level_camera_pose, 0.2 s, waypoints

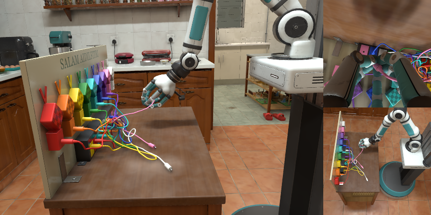R -73 283 1025, -71 70 5, -49 -45 -75, 5, tips 0 -11 145, 9 -3 143, 5 8 143, -7 10 145, -15 -4 143. Base. Camera 1184, -1 28 96, 100 4 0
R482571506429570505451455425005t500500500i500500500m500500500r500500500l500500500 B500500500

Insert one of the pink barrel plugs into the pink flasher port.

R477574512422562506475478406034t499530474i467510468m479471466r524465457l535512467
